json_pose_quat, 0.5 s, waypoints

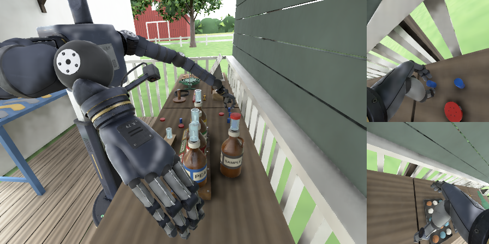R 631 -440 347, 0 0 -100, 95 -30 0, 96, tips 15 -26 115, 21 120 115, 4 120 116, -13 121 113, -28 116 93. L 581 621 34, 0 0 -100, -75 -66 0, 29, tips 15 -25 124, 24 -69 125, 6 -69 125, -10 -40 66, -21 -39 59. Base. Camera 752 -597 583, -37 80 -48, 92 39 -6
{"right": {"position": [0.631, -0.440, 0.347], "rotation": [0.000, -0.807, -0.591, -0.002], "gripper": 0.096, "thumb": [0.015, -0.026, 0.115], "index": [0.021, 0.120, 0.115], "middle": [0.004, 0.120, 0.116], "ring": [-0.013, 0.121, 0.113], "little": [-0.028, 0.116, 0.093]}, "left": {"position": [0.581, 0.621, 0.034], "rotation": [0.000, -0.911, 0.412, 0.001], "gripper": 0.029, "thumb": [0.015, -0.025, 0.124], "index": [0.024, -0.069, 0.125], "middle": [0.006, -0.069, 0.125], "ring": [-0.010, -0.040, 0.066], "little": [-0.021, -0.039, 0.059]}, "base": [0.000, 0.000, 0.000]}

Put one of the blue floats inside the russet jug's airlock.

{"right": {"little": [-0.028, 0.117, 0.093]}, "left": {"position": [0.581, 0.621, 0.033], "rotation": [0.000, -0.911, 0.412, -0.002], "gripper": 0.016, "thumb": [0.015, -0.032, 0.124], "index": [0.024, -0.060, 0.125], "middle": [0.006, -0.060, 0.125], "ring": [-0.010, -0.039, 0.066]}}
